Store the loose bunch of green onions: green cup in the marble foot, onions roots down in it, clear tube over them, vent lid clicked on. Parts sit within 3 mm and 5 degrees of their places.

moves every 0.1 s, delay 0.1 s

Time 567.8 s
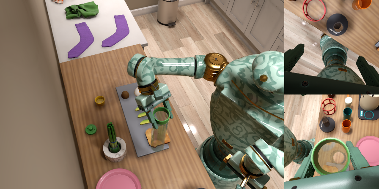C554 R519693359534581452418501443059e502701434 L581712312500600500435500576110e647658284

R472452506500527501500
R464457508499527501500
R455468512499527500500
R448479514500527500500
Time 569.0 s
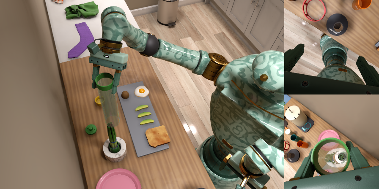C554 R468667373481581444406500533059e507678440 L581712312500600500435500576110e647658284

hold
hold
hold
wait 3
R498507504
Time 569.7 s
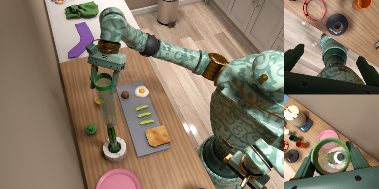C554 R468668373481581444406500533059e507678440 L581712312500600500435500576110e647658284

R495516508499500500500
R495531507
R498543503499500500500
R500550501
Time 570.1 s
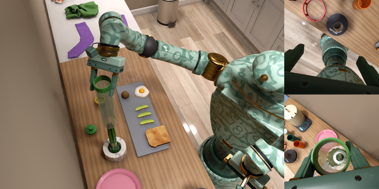C554 R466678375480580443406500533059e505689447 L581712312500600500435500576110e647658284

R501553501
R501553501e500539517
R501553501e502537515
R500549501
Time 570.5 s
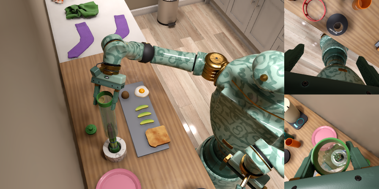C554 R466698375480580443406500533059e504702453 L581712312500600500435500576110e647658284

R500542500
R501531500
R501521501
R501510501
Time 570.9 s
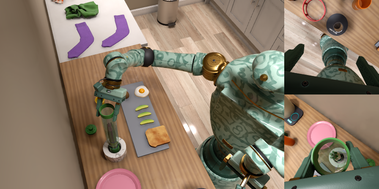C554 R466717375481580443405500533059e506713458 L581712312500600500435500576110e647658284

hold
hold
hold
R501499500499501500500
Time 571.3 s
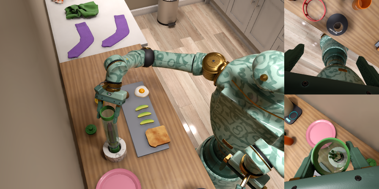C554 R466720375481580443405500532059e506715459 L581712312500600500435500576110e647658284

R501501499
R502505498500500500500
R502509497
R501512498
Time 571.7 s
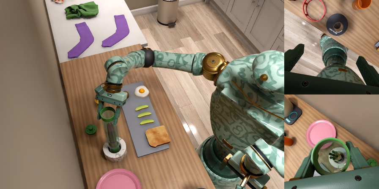C554 R466721374480580443406500533059e506716459 L581712312500600500435500576110e647658284

R501515500
R500519501
R500521500
R501520500
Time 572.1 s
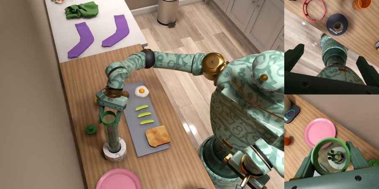C554 R466729374480580443406500533059e507719461 L581712312500600500435500576110e647658284

R501516501
R501513501
R501509501
hold
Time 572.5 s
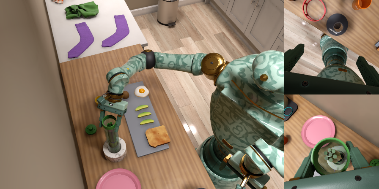C554 R467736374480580443406500533059e509722463 L581712312500600500435500576110e647658284

hold
hold
R500499500500500500500
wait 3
R501500501500500500523
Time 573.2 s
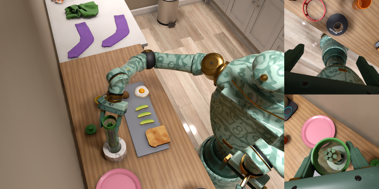C554 R467736374480580443406500533059e509722463 L581712312500600500435500576110e647658284

hold
hold
R500499500
hold
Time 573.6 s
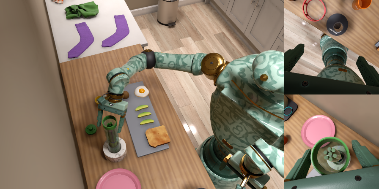C554 R467736374480580443406500533082e509722463 L581712312500600500435500576110e647658284

R502492506
R505483513
R508472524
R508466533500500500464
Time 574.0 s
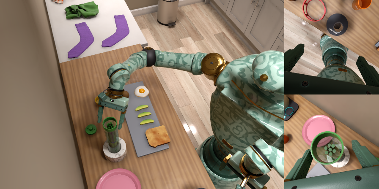C554 R468732378480580443406500533082e509721465 L581712312500600500435500576110e647658284

R500486537501503500500
R489516536501506499500
R482537530501510499500
R479545525501513499500
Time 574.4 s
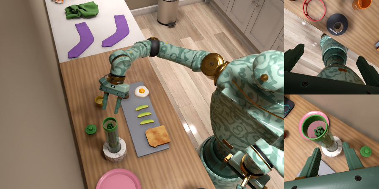C554 R466730393477580445408500539046e514715477 L581712312500600500435500576110e647658284

R478547522501514500500
R478548522501514500500
R478548522501514500500
R478548521500514500500
